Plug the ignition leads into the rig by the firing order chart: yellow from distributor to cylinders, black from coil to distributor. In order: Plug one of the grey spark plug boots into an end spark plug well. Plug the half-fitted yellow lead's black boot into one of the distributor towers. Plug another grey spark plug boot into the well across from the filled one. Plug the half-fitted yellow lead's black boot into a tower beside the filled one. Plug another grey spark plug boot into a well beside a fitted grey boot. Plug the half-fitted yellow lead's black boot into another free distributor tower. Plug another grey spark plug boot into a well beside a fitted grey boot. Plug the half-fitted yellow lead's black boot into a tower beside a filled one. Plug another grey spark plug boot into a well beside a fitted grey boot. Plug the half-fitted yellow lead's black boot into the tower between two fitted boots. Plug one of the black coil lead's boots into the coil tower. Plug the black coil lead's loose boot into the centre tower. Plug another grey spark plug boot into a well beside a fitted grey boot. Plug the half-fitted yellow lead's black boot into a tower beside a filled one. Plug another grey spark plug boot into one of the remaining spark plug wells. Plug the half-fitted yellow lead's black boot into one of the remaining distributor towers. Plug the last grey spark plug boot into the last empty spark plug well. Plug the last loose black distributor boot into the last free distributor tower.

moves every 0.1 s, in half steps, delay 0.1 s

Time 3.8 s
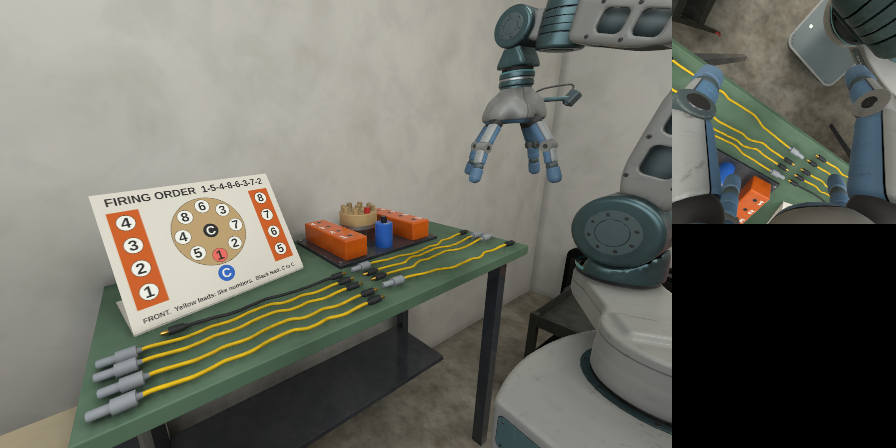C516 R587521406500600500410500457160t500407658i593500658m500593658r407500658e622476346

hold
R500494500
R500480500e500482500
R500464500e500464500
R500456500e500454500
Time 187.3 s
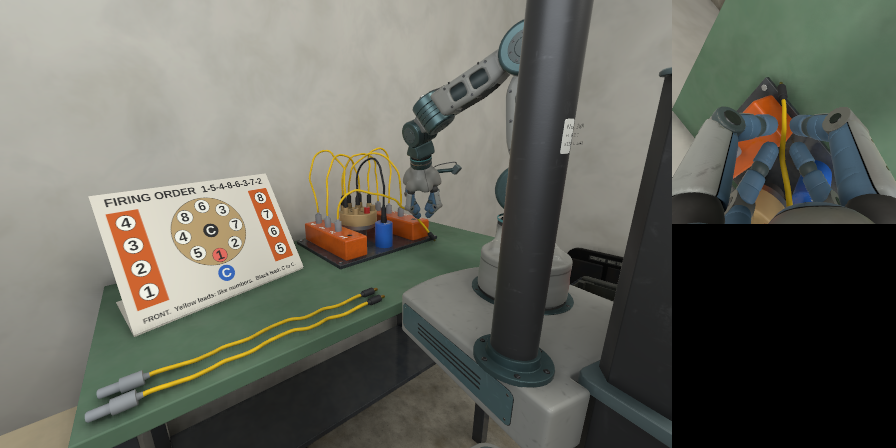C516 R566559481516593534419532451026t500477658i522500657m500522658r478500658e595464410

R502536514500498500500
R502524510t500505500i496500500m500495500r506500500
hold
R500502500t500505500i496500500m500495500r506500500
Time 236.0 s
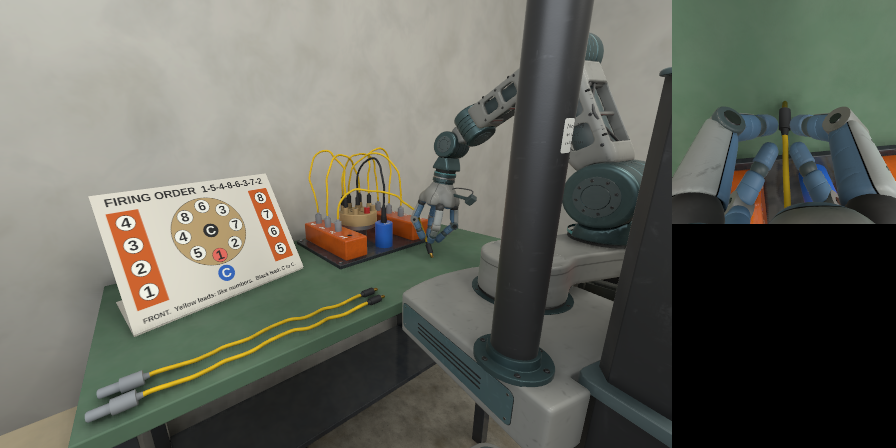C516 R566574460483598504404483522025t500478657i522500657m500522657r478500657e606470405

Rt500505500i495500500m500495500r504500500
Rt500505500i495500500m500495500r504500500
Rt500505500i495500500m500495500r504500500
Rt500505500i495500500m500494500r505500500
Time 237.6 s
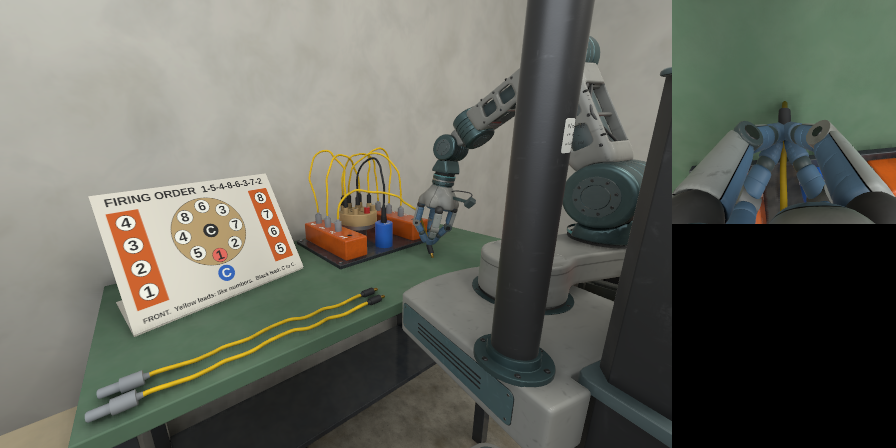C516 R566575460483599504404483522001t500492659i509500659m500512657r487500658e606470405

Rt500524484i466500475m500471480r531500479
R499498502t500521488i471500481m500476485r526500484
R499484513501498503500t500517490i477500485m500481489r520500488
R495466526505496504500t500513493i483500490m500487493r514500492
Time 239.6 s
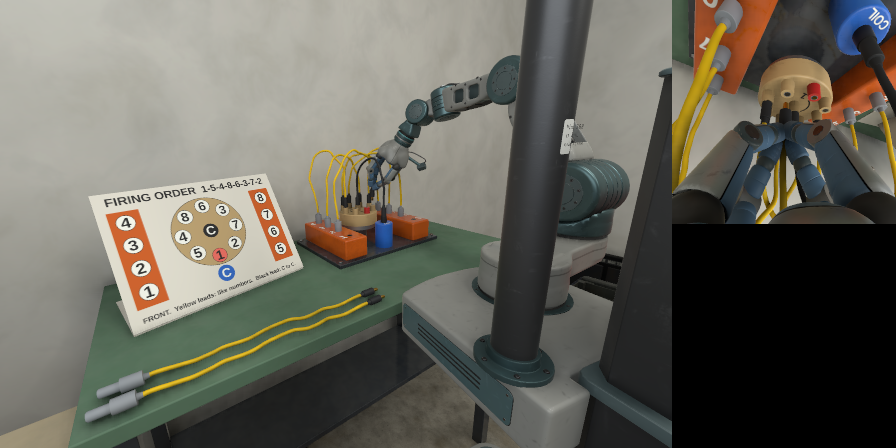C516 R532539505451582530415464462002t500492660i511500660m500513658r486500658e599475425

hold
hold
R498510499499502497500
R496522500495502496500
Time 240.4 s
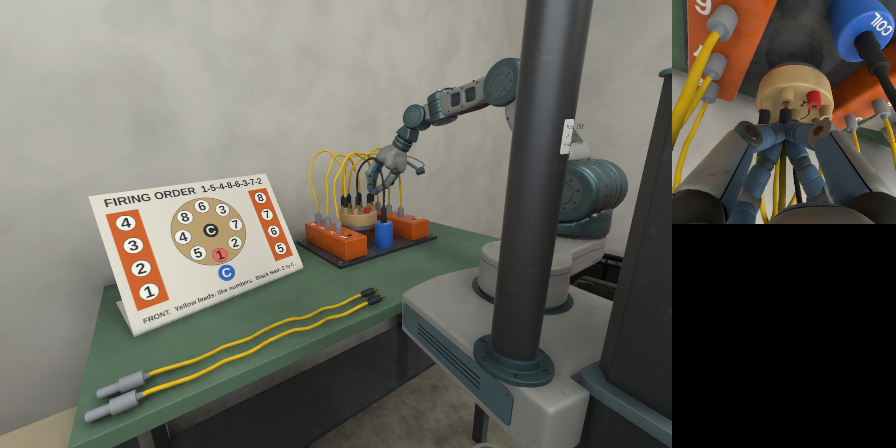C516 R531543505453583529414464464002t500492660i511500660m500513658r486500658e598476426

R500524500
R500530500
R503530499
R502536496
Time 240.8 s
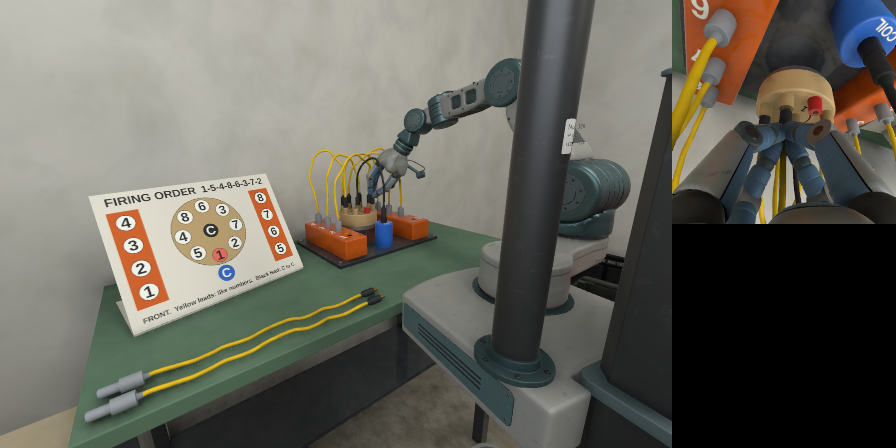C516 R532545505453583530414464463002t500492660i510500660m500513658r486500658e598476426

hold
R498526499
hold
hold
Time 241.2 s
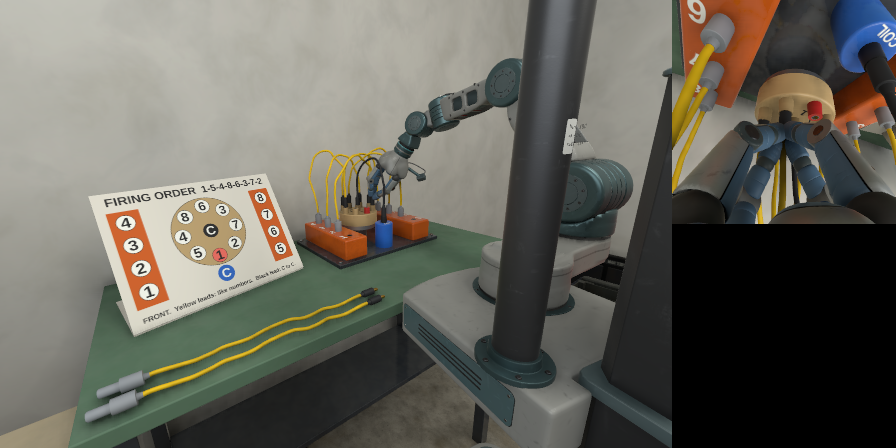C516 R532547504452582530414464463002t500492659i511500660m500513658r486500658e598477426

R500512500497500497500t500508496i488500494m500491496r510500496
R500502500500500500500t500500497i497500496m500498497r503500497
R500502500t500490498i506500497m500504499r496500499
R502502501t500487499i509500497m500507499r494500499
Rt500490499r495500499
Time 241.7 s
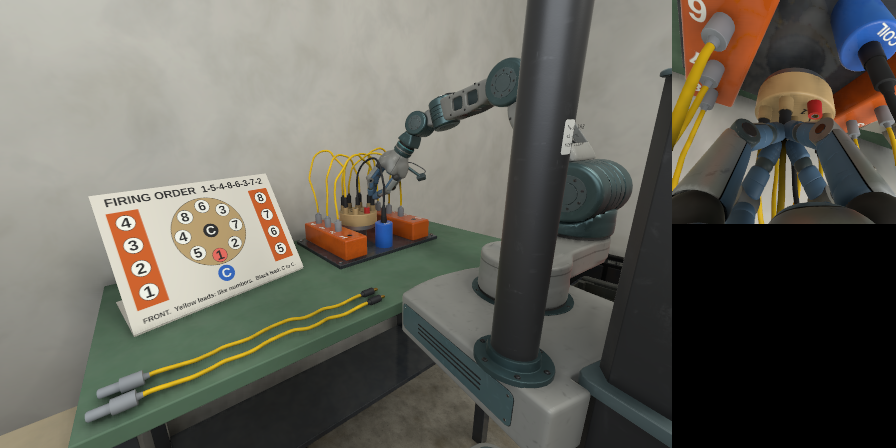C516 R532547504452582531415464463007t500489658i512500659m500516658r484500658e599476425

R503500499t500495500i506500500m500505500r496500499
R517498488500494500500m500502501r499500500
R533500476500488500500
R549508465500482500500m500499500
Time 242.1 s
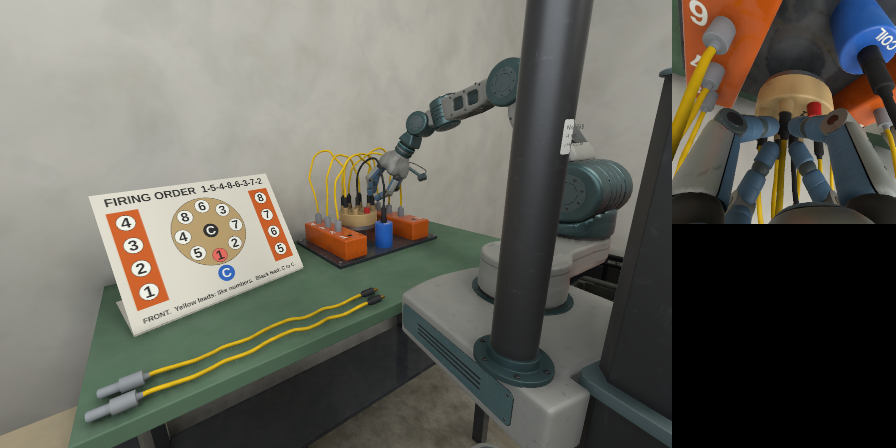C516 R533547503452582530415464462023t500480658i520500657m500521657r479500657e600476424

R558520456500478500500e539504478
R564528448500478500500
R568530439498478499500
R573524432498482499500
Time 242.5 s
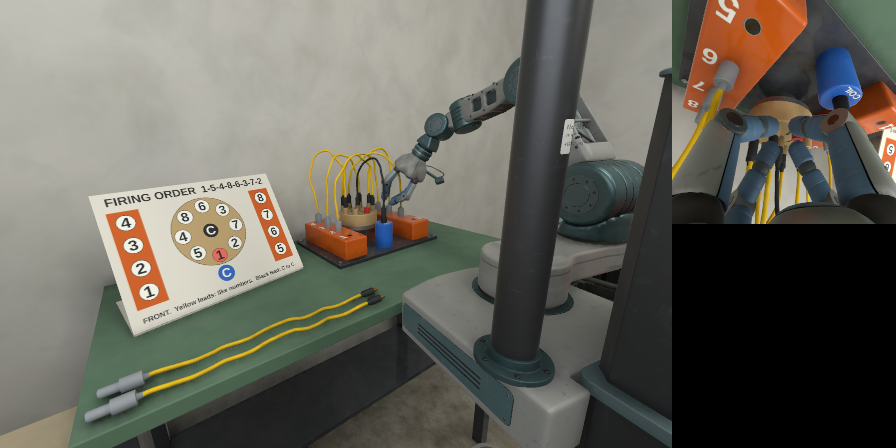C516 R545550494448582523421464450022t500479658i520500657m500521658r479500658e607476419

R567518425497488501500
R521514411493498501500
R466514401485508504500
R427514400473522505500
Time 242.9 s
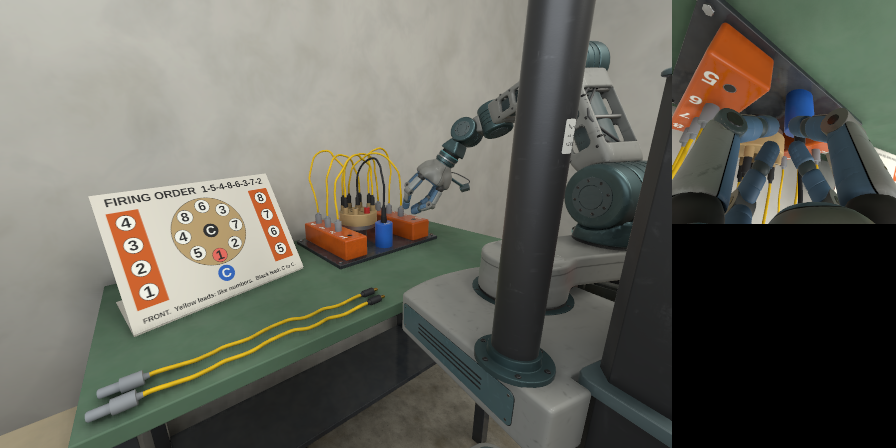C516 R556555478446582517426462444022t500479658i520500657m500521658r479500658e614472408

R414512405463534509500
R409508410456540510500e472496479
R408508412452542509500
R410506413452542509500
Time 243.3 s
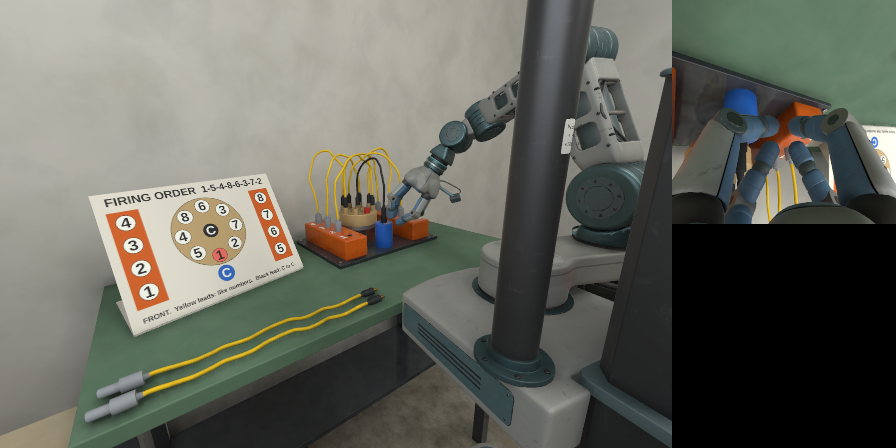C516 R539557458444582509419448473022t500479658i520500657m500521658r479500658e609469400

R409506414451542506500
R408506414449544505500
R407506411450542503500
R406508413451542502500e459498518
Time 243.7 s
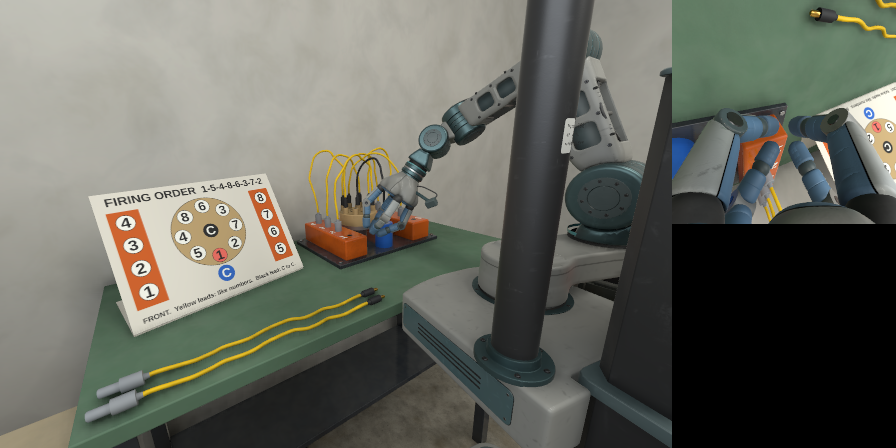C516 R520558439441581499420442518022t500479658i520500657m500521658r479500658e602469399

R404508412449542501500e454496527
R402508411450542499500e447498529
R400506410451542497500e438504524
R401508408449540496500e430508523
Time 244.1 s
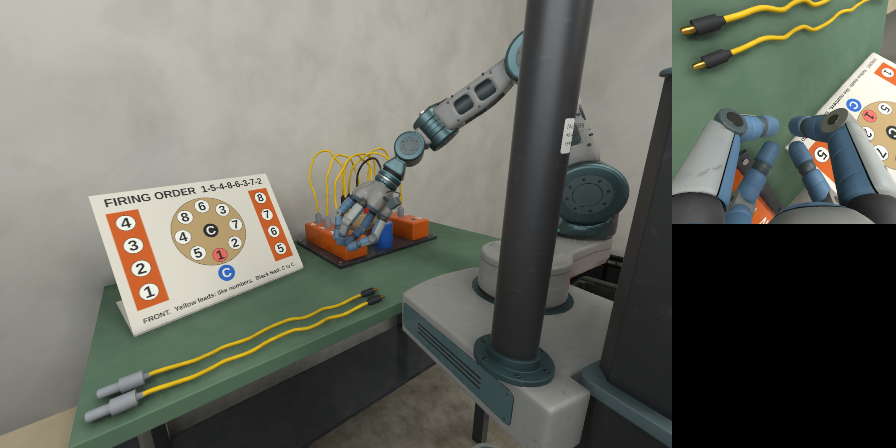C516 R499560420439578488433457560022t500479658i520500657m500521658r479500658e592469404

R401510408450538495500e422514517
R400510412451538493500e418518511
R400510410451538493500e413520506
R401512413453536492500
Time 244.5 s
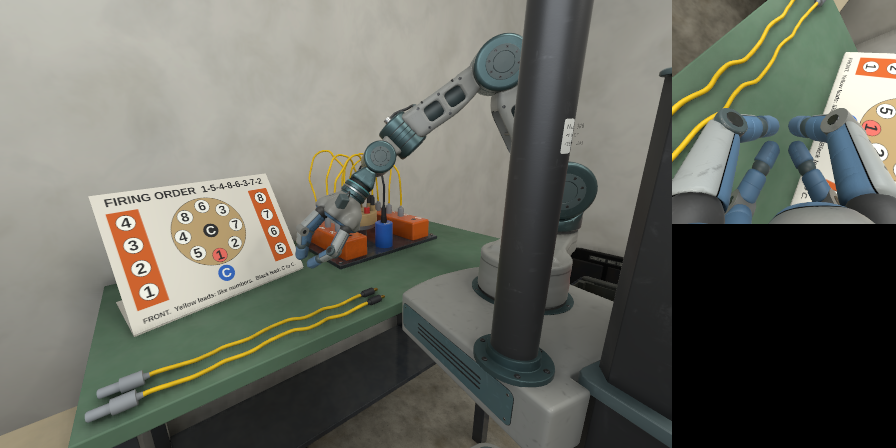C516 R478562400438575478452487587022t500479658i520500657m500521658r479500658e576471408

R401514413454534490500
R402516411455534488500
R402518411453534487500
R404520412455532488500
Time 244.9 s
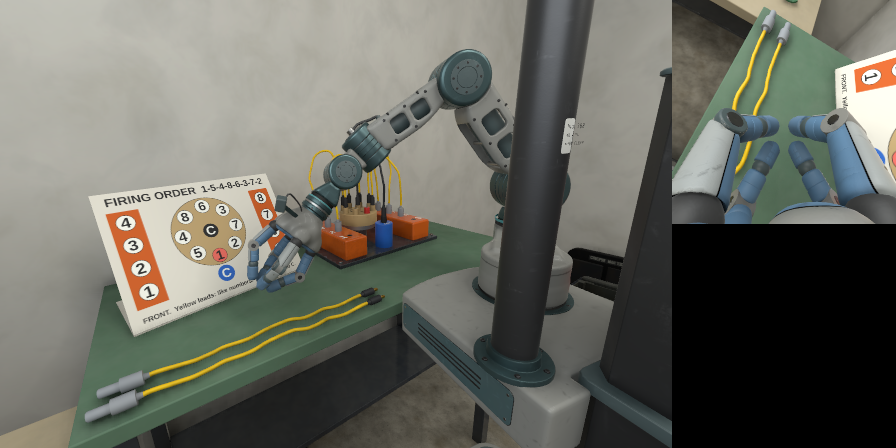C516 R457565381437571469476521595022t500479658i520500657m500521658r479500658e557478407

R408522414459528488500
R418526420469522490500
R431526431478514494500e437548473
R451524449487508499500
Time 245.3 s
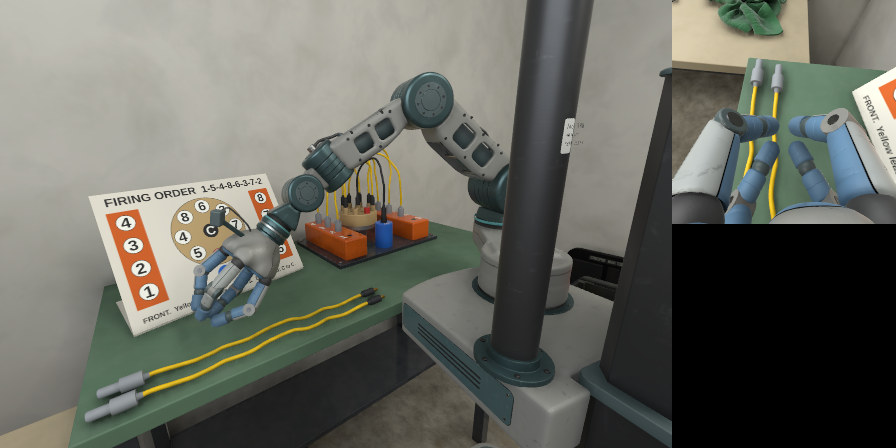C516 R438570362437567461498548587022t500479658i520500657m500521658r479500658e538487402

R468518465496504500500
R483510484
R493504497
hold
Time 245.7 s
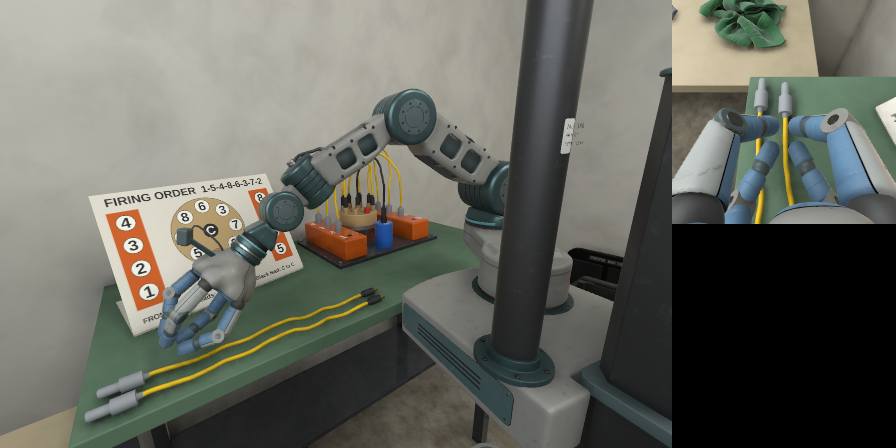C516 R431574353437566460502553585022t500479658i520500657m500521658r479500658e530493398

hold
hold
hold
R491510496t500498500i502500500m500502500r498500500
R481522489
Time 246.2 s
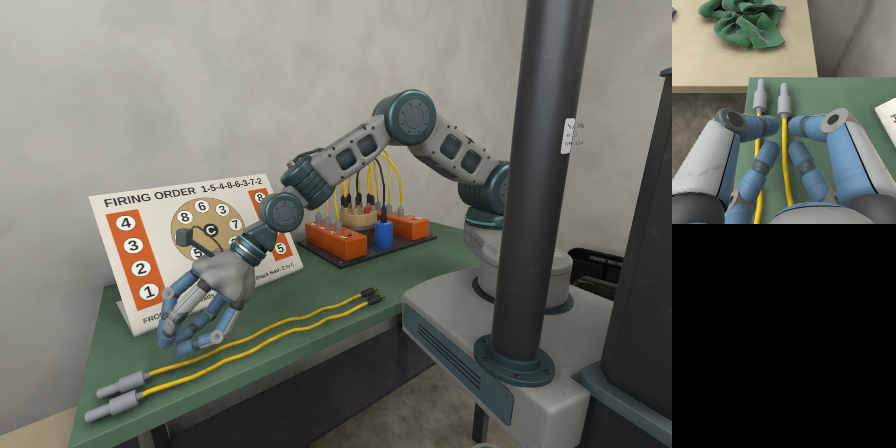C516 R430574353436566460502553585022t500479658i520500657m500521658r479500658e530493398

R473530483
R471528482
R474526486500502500500
R478524490t500505500i495500500m500495500r505500500
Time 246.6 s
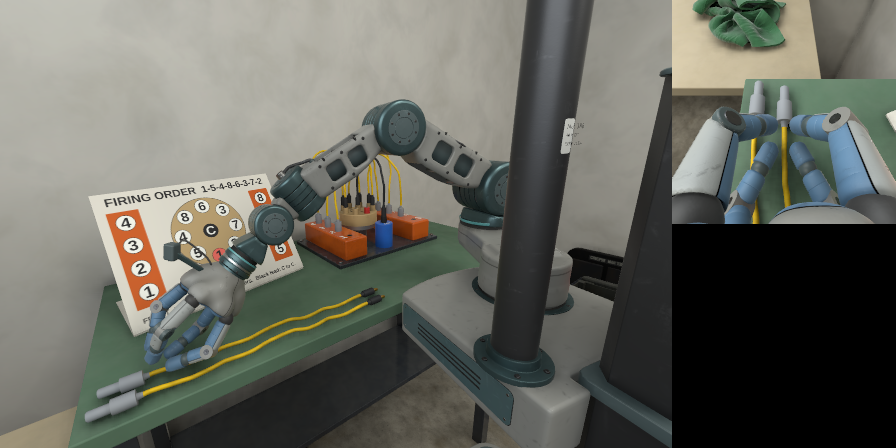C516 R425579350437566460502553585026t500478658i522500657m500522658r478500658e525498396

R488514492500500500500
Rt500505500i495500500m500495500r505500500
R500500500t500506500i495500500m500495500r505500500
Rt500505500i495500500m500495500r505500500
